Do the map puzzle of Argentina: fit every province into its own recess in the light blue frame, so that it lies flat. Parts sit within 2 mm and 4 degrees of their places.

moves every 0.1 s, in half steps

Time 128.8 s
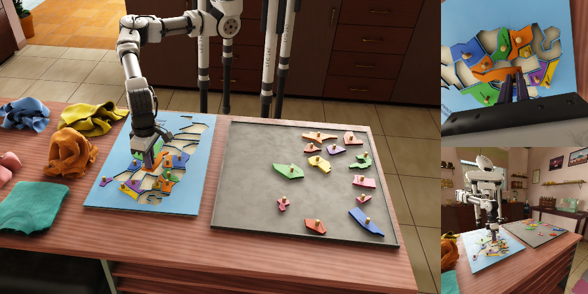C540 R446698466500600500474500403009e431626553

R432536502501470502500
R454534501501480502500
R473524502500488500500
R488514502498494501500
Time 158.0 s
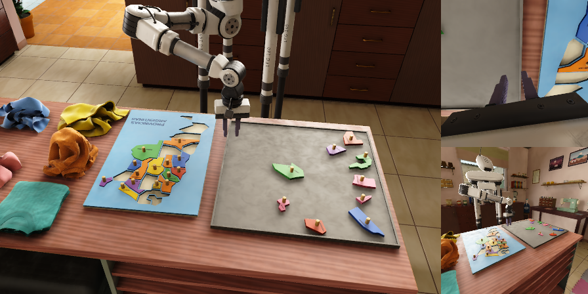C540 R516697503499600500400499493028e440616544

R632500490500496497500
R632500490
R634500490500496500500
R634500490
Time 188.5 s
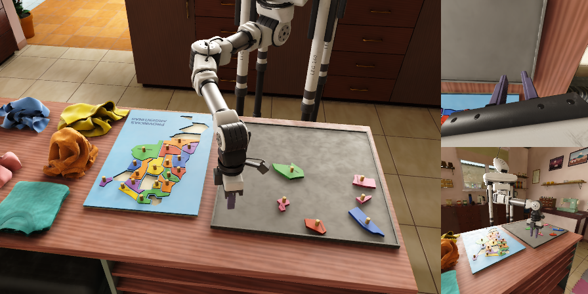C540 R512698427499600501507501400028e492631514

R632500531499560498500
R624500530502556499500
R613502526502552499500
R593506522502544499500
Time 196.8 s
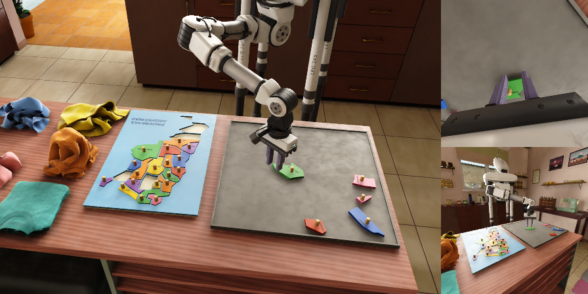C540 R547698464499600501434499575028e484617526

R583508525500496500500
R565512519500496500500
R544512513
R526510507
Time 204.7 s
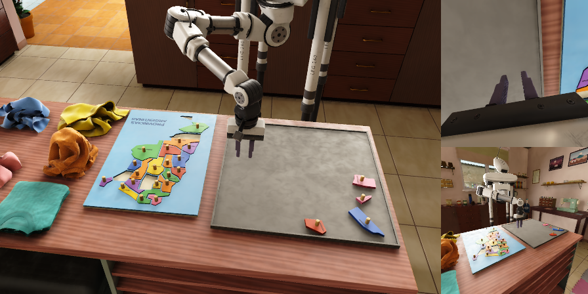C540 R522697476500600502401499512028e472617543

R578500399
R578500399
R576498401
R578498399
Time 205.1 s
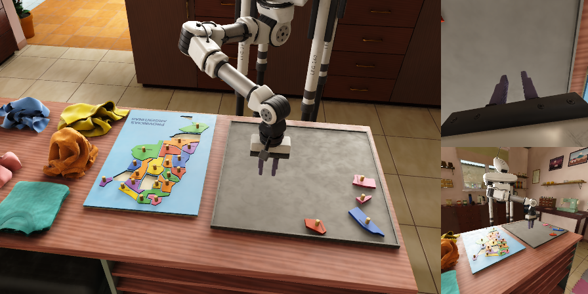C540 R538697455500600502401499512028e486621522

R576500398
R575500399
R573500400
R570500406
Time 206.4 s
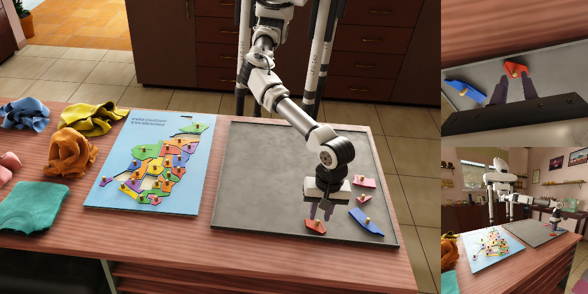C540 R569700414500600501401500512028e529631494

R499514498
R499526498
R498530501
R500524500500500500472
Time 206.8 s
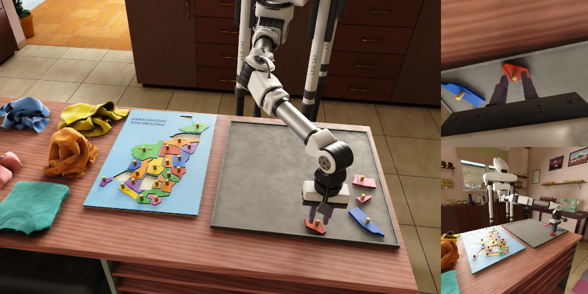C540 R569704414500600501401500512028e530633494

R500516500
R500508500
hold
hold
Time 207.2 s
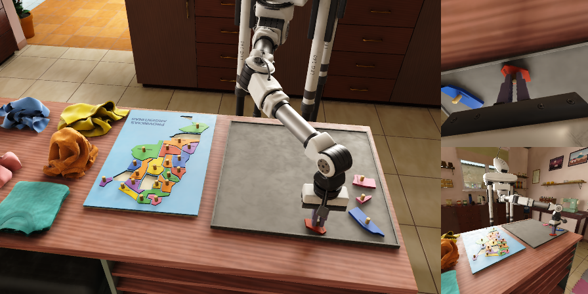C540 R569707414500600501401500512009e530634494

R500502500
hold
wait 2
R491480502500502500500
R479458507500508500500
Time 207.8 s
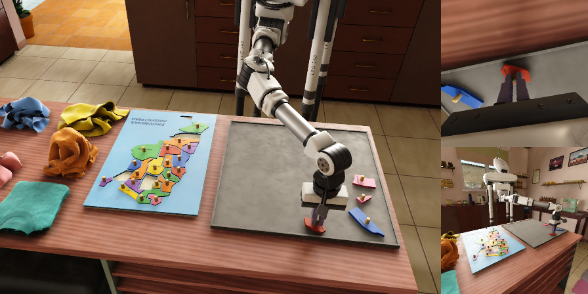C540 R569706414500600501401500512009e529634494

R453448515500516500500
R428456526500526500500
R399474534500536500500
R381488541502544499500
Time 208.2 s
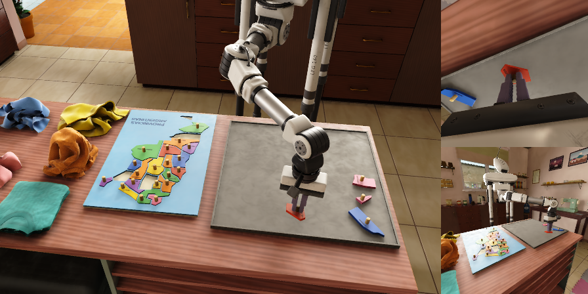C540 R552697420500600500406499533009e515627499

R372496546502546499500
R369498546502548499500
R369500546500548500500
R369502546501548502500
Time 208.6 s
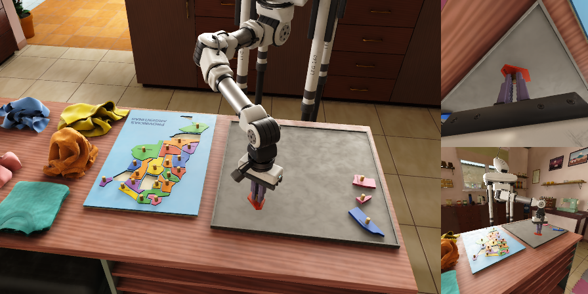C540 R528696428501600500420500560009e496624512

R371502545501546502500
R371500545500546500500
R369500546500546500500
R369500546500548500500
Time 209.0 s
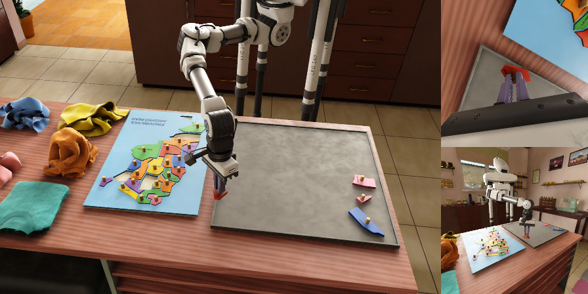C540 R498697439500600500447500585009e483622525

R369500543502548499500
R369500543500548500500
R369500546501546502500
R369500546501546502500
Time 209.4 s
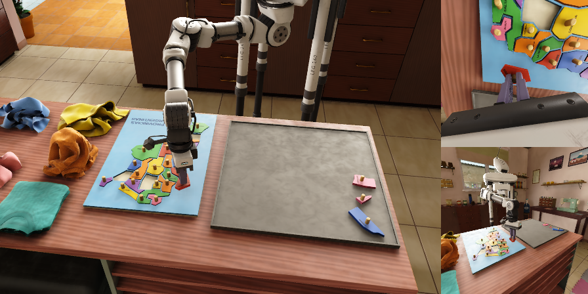C540 R472696449501600501479499598009e475622536

R369500546500548500500
R371500545500548500500
R372498543501546502500
R377500542501544502500
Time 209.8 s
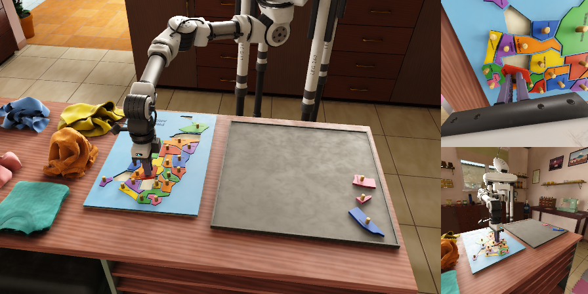C540 R445696458501600501512499599009e471624543

R391506538498540501500
R407514532498532501500
R431526523500524503500
R450536515501518502500
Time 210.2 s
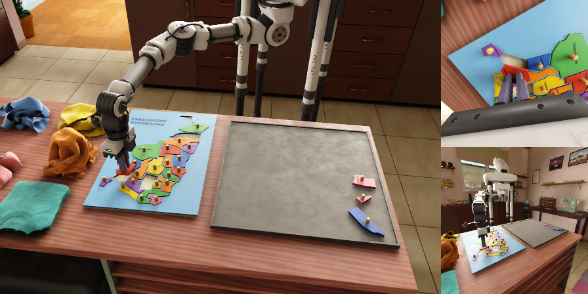C540 R428700464501600500534500594009e471628543

R472534507500510500500
R488524505500504500500
R498512501
hold
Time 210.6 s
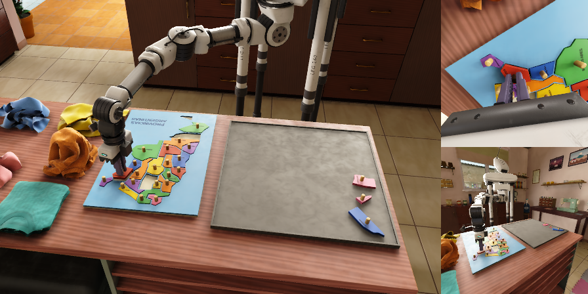C540 R425704465501600501537499593009e471632541

hold
R499502498
R500506497
R502510499
R502510499
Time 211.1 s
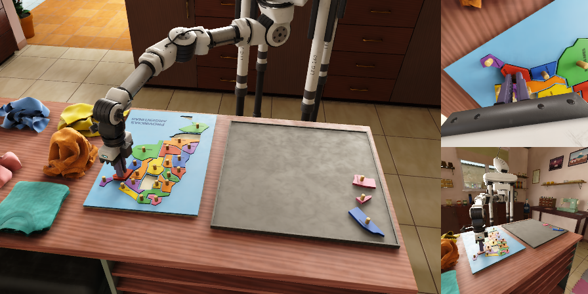C540 R425706465500600501536499593009e471632541

hold
R500502500
hold
hold
R500500500
hold
hold
R500502500
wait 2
R500500500
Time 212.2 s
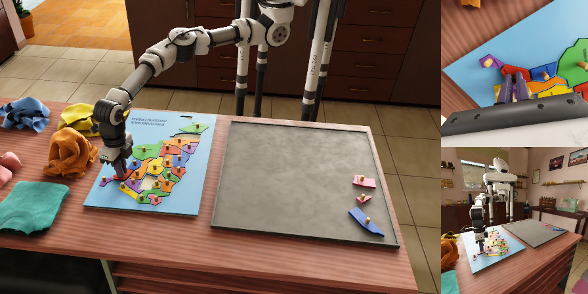C540 R425706465500600500536499593009e471633541

R500500500500500503500
hold
R500500500
hold
R500502500
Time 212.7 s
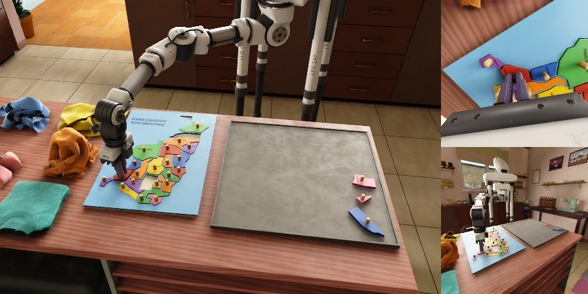C540 R425706465499600500536500593009e471632542

hold
hold
R500502500
R500506500500500500519
hold
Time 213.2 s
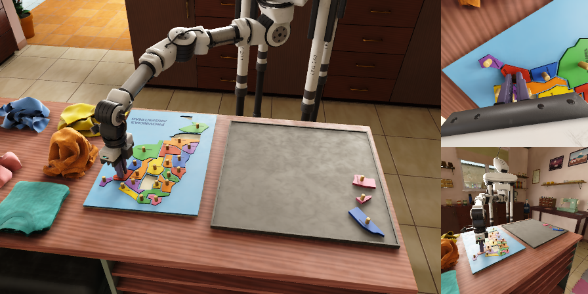C540 R426707465499600500536500593009e471633542

hold
hold
hold
hold
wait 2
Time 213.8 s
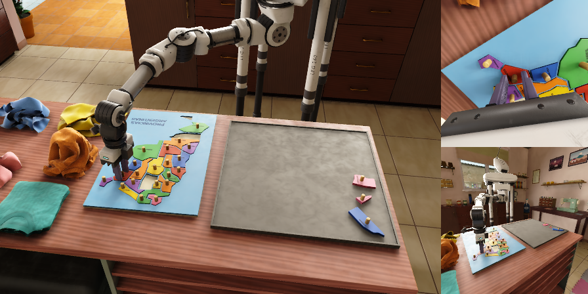C540 R426707465499600500536500593028e471633541

R513478497501496502500
R532458494501490502500
R563450492500480500500
R588460490502472499500
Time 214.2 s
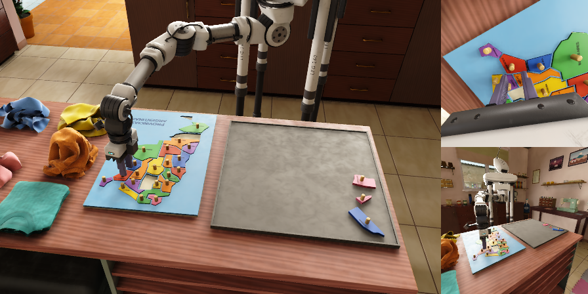C540 R432701464498600501530500595028e470627545

R612476485502462499500
R625492482502458499500
R632500481502456499500
R634500480500456500500e503492495
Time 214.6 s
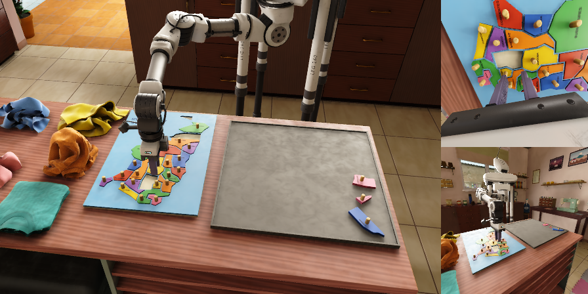C540 R456698460498600501502499600028e470621547

R634500480499456498500e507492486
R632500481500458497500e511496478
R632500481502458499500e516494469
R632500481502456499500e519498461
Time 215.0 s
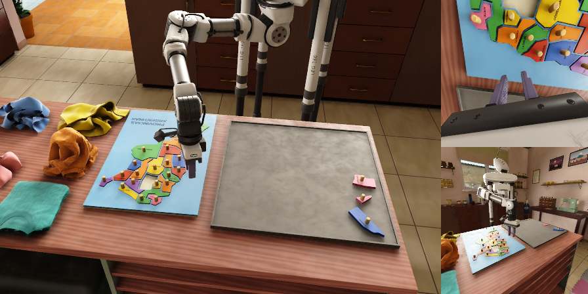C540 R484698456498600501471499596028e472620543

R631500480502456499500e524496457
R630500481502458499500
R632500481500458500500
R632500481499456498500
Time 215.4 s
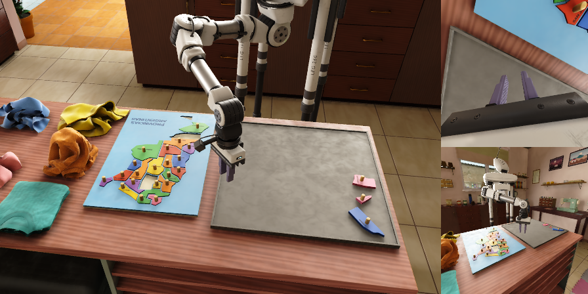C540 R510698452498600501444498583028e478619533

R632500481500456497500
R630500481502456499500
R631500480500458500500
R631500480500458500500
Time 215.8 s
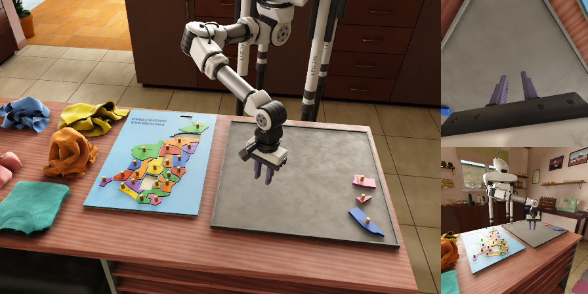C540 R538698448499600501421498561028e488620520

R632500481500456500500
R631500483502456499500
R632500481500458497500
R631500480499458498500
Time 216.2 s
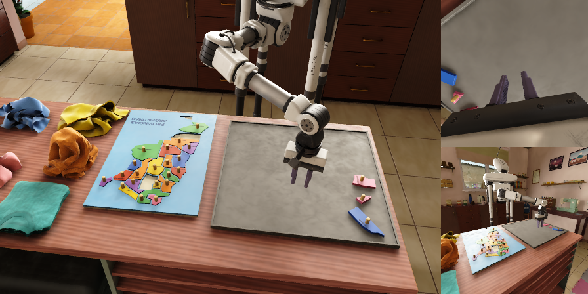C540 R561698444499600501407498537028e503622507

R631500480499456498500
R630500481500456500500
R621500483500460500500
R609502485499464498500
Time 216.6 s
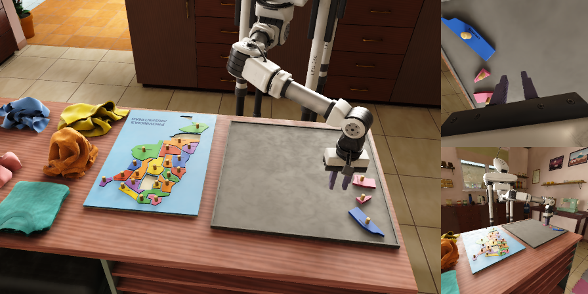C540 R591698440499600501400499504028e523625496

R591506487499472498500
R572512490499478498500
R546514493500484500500
R527512495500490500500
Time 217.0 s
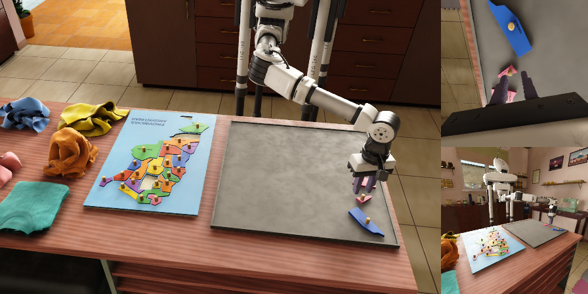C540 R606699438499600501401499488028e537628493

hold
R504502499
hold
hold
R500514500
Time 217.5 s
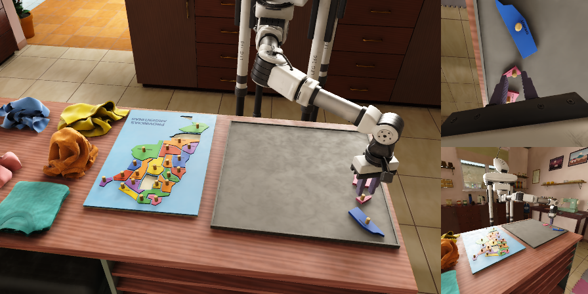C540 R608701437499600501401499485028e538628492

R500526500
R500530500
R500522500500500500472
R500514500
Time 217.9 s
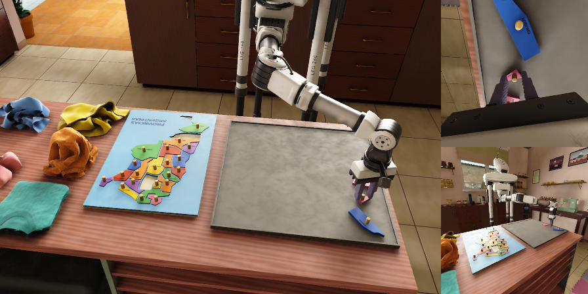C540 R608706437499600501401499485028e539631492

R500508500
hold
hold
R500502500
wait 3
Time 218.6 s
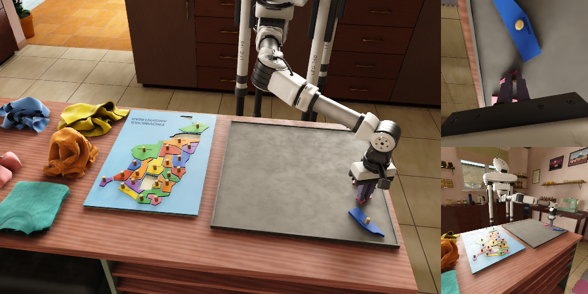C540 R608706437499600501401499485009e539632492

R494480505500496500500
R483458514500490500500
R462448529499480498500
R440456547500470500500
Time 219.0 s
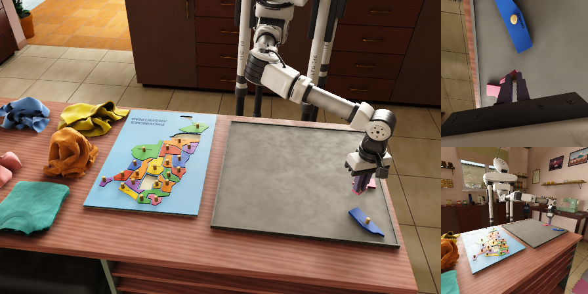C540 R605700440500600500402500478009e533627493

R416474564500458500500
R402488579501448502500
R394498585503444500500
R392500586503444500500
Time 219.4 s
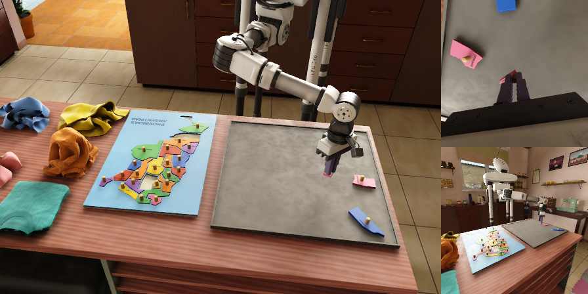C540 R583696457500600500418500443009e510622502

R392502586503444500500
R392500586501442502500
R392500586501442502500e399498591
R392500586501444502500
